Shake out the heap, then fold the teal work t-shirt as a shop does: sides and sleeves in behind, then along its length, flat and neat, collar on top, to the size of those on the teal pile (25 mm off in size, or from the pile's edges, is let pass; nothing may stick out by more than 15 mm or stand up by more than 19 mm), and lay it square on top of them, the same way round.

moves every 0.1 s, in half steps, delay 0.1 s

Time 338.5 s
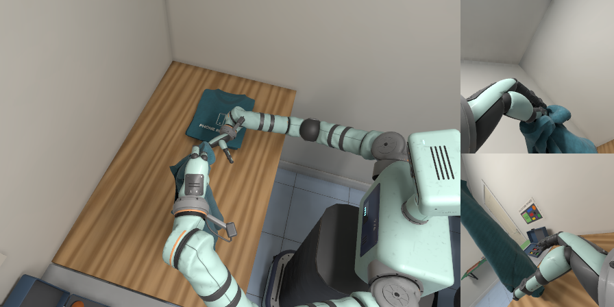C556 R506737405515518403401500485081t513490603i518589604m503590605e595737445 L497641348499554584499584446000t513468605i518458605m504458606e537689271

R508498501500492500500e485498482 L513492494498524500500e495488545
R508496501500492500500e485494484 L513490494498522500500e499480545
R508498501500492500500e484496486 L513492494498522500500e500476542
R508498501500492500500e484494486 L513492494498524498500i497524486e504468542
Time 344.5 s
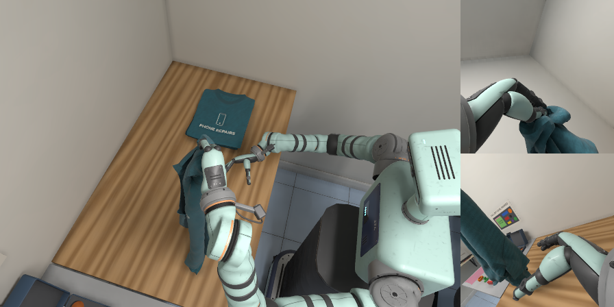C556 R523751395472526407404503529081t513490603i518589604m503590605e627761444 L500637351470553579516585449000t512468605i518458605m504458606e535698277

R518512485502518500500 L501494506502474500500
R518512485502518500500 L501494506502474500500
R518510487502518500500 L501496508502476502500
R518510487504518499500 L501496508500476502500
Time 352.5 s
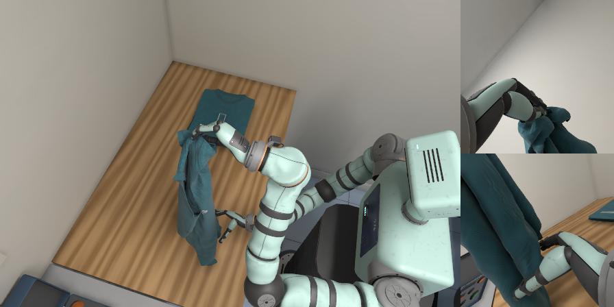C556 R505768356418531451449500586081t513490603i518589604m503590605e612772398 L495636358418549529547587485000t512467605i518459605m504457606e535690293

hold
hold
hold
R500496502
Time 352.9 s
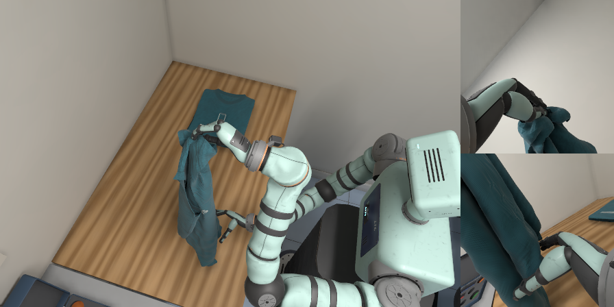C556 R505768356419531451449500586081t513490603i518589604m503590605e612771398 L496636358418549529547587485000t512467605i518459605m504457606e535690293

hold
hold
hold
hold
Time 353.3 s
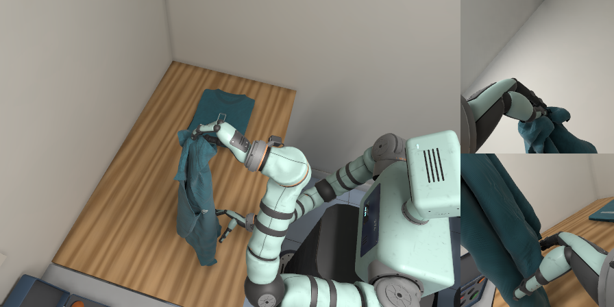C556 R505768356419531451449500586081t513490603i518589604m503590605e612771398 L496636358418549529547587485000t512467605i518459605m504457606e535690293

hold
hold
hold
hold
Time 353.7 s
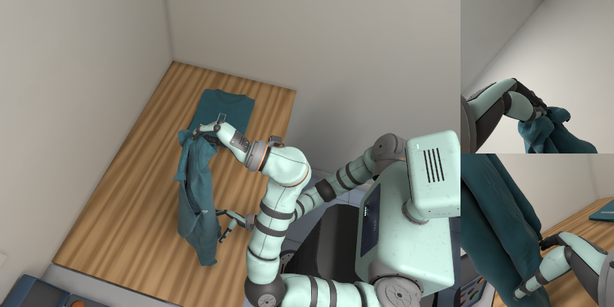C556 R505768356419531451449500586081t513490603i518589604m503590605e612771398 L496636358418549529547587485000t512467605i518459605m504457606e535690293

hold
hold
hold
hold
hold
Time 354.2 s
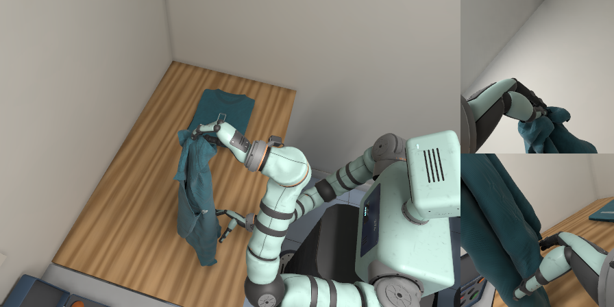C556 R505768356419531451449500586081t513490603i518589604m503590605e612771398 L496636358418549529547587485000t512467605i518459605m504457606e535690293

hold
R502488502t500504501i500497501m500496500e493496506
R502480502t500505501m500498500e489494508
R504484501t500517504i500489503m500494501e491496506
Rt500506500i500495500m500496500
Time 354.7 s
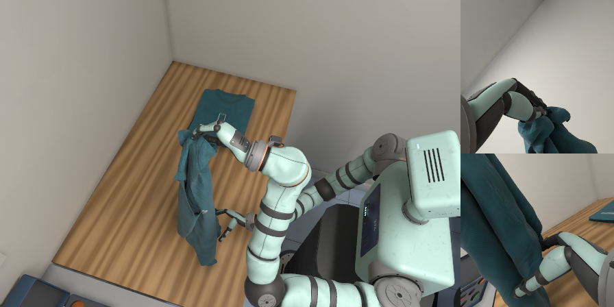C556 R505766356419531451449500586080t513494604i518586605m503587605e611771399 L496636358418549529547587485000t512467605i518459605m504457606e535690293

Rm500496500
Ri500500499m500496500
Rt500501499i500497500m500496500
Rt500504500i500495500m500496500
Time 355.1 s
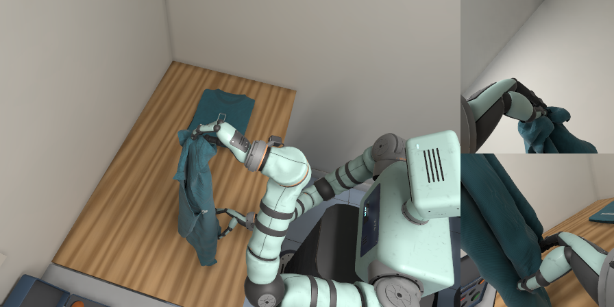C556 R505766356419531451449500586069t513500604i518581605m503582606e611771399 L496636358418549529547587485000t512467605i518459605m504457606e535690293

Rt500506500m500496500
Rt500505500i500497500m500495500
Rt500505500i500496500m500495500
Rt500505500i500496500m500495500
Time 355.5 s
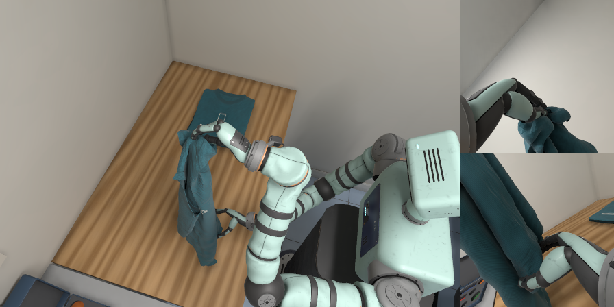C556 R505766356419531451449500586058t513505604i518576606m504576606e611771399 L496636358418549529547587485000t512467605i518459605m504457606e535690293

Rt500505500i500496500m500495500
Rt500504500i500496500m500495500
Rt500504500i500496500m500495500
Rt500504500i500496500m500495500
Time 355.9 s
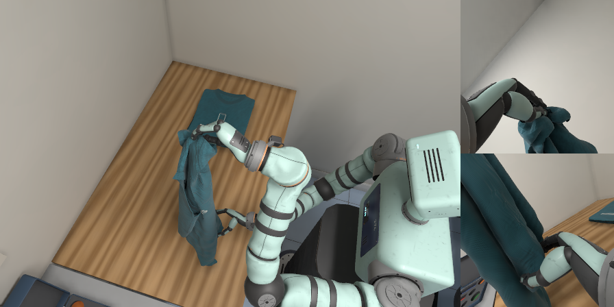C556 R505766356419531451449500586047t513510604i518570606m504570606e611771399 L496636358418549529547587485000t512467605i518459605m504457606e535690293

Rt500504500i500495500m500495500
Rt500504500i500495500m500494500
Rt500504500i500495500m500494500
Rt500504500i500494500m500494500
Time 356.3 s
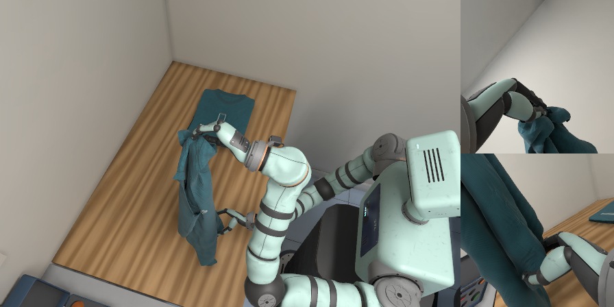C556 R505766356419531451449500586037t513515604i518565606m504564606e611771399 L496636358418549529547587485000t512467605i518459605m504457606e535690293

Rt500504500i500494500m500494500
Rt500504500i500494500m500494500
Rt500504500i500494500m500494500
Rt500504500i500494500m500494500
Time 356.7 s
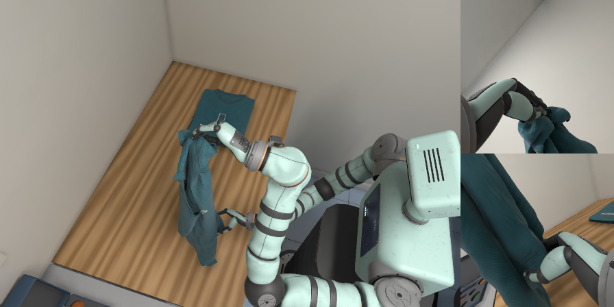C556 R505766356419531451449500586025t513519605i518558606m504556606e611771399 L496636358418549529547587485000t512467605i518459605m504457606e535690293

Rt500504500i500494500m500494500
Rt500505500i500494500m500494500
Rt500505500i500494500m500494500
Rt500505500i500494500m500494500
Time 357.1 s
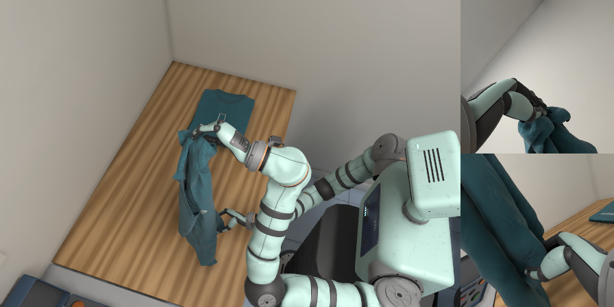C556 R505766356419531451449500586013t513524605i518551606m504549606e611771399 L496636358418549529547587485000t512467605i518459605m504457606e535690293

Rt500505500i500493500m500494500
Rt500505500i500493499m500494499
Rt500505500i500492498m500494499
Rt500506500m500495499
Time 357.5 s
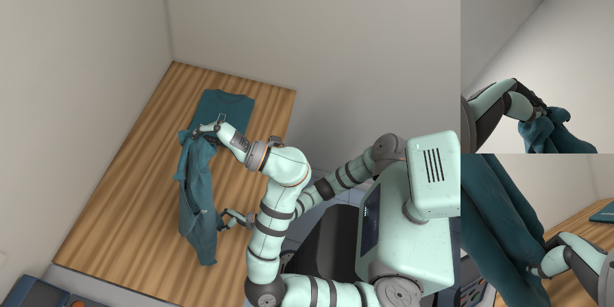C556 R505766356419531451449500586002t513528605i518544606m504542606e611771399 L496636358418549529547587485000t512467605i518459605m504457606e535690293

hold
Rt501518493i498489495m500494496
Rt503532485i497479490m501488493
Rt506540477i497473485m502485491
hold
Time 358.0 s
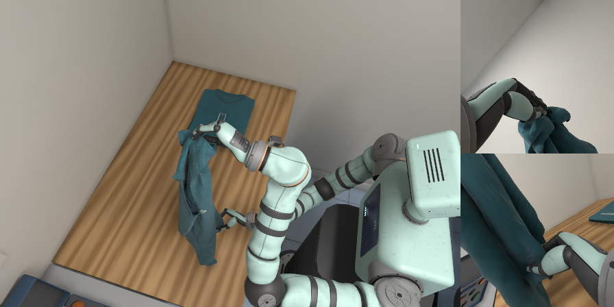C556 R505766356419531451449500586000t512529606i517541605m503542606e611771399 L496636358418549529547587485000t512467605i518459605m504457606e535690293

Rt506540477
hold
Rm502484490
hold
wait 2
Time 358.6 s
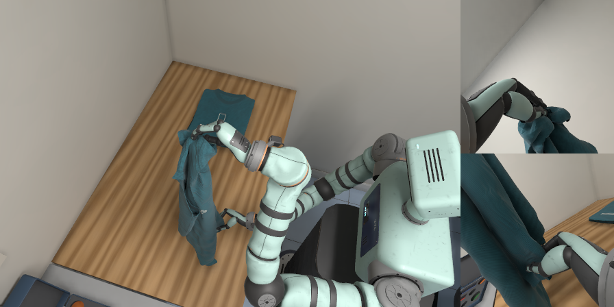C556 R505766356419531451449500586000t512529606i518540605m504542607e611771399 L496636358418549529547587485000t512467605i518459605m504457606e535690293

hold
R505496505
R520484527504494499500 L503496495
R535472552509488496500 L502496491498502500500
R543468563511486494500e521502575 L502496491498504500500
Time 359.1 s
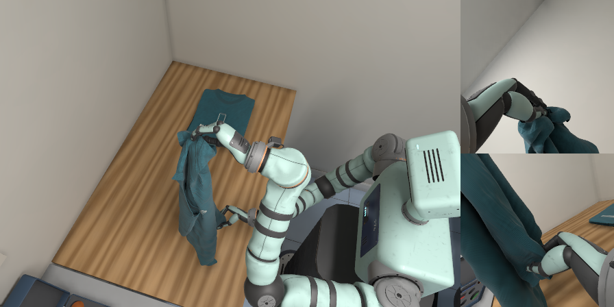C556 R509763362421534449445498583000t512529605i518541605m504542607e614772406 L495636357418549529546587484000t512467605i518459605m504457606e535691292

R543468563511486494500e520494580 L500496492500504500500
R543468563511486496500e522490579 L500498490
R543468563511486496500e522484579 L500498488500504500500
R543468561511486496500e523478581 L500496488
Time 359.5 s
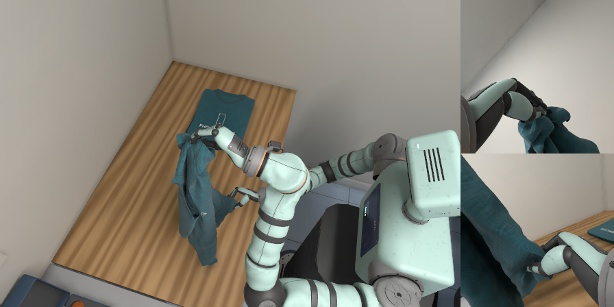C556 R519757376429542444436494577000t513529606i518541605m504542607e619770423 L495636355419549531546587482000t512467605i518459605m504457606e535692289

R539464561513486495500e521470582 L501496485500504500500
R531454561516486497500e510460582 L501498485
R521444563518486500500e503448583 L499500484500502498500
R515438564519488502500e503438583 L496502482500504498500
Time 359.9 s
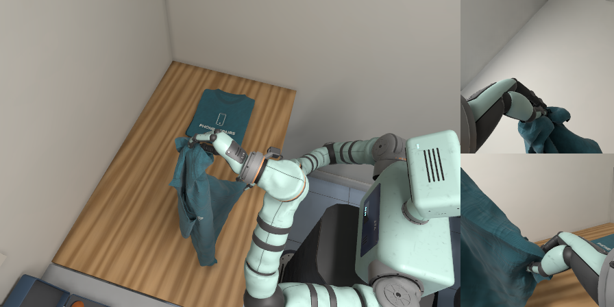C556 R525748390436551442428486568000t513529606i518541605m504542607e623762442 L494636352420550533546587481000t512467605i518459605m504457606e535692286

R513436565519488502500 L496500480500504498500
R515438564521488502500 L498500478498504498500
R517438564521488502500 L500500480
R517436562521486502500 L498500480500502498500
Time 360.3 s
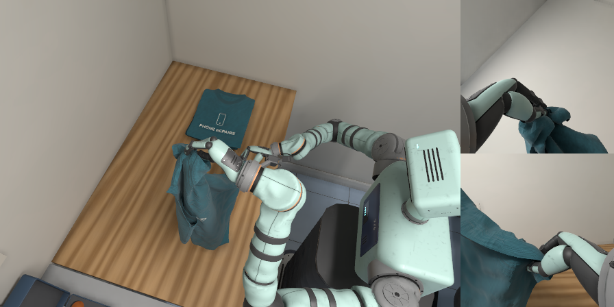C556 R529735405440558445423476558000t513529605i518541605m504542607e626745459 L493637348421551535547586479000t512467605i518459605m504457606e535694282

R515436564520486500500 L498500482500504498500
R515438564518488500500 L498500482500504500500
R515436562519488502500 L498502480500504498500
R507426554524490505500 L499504476
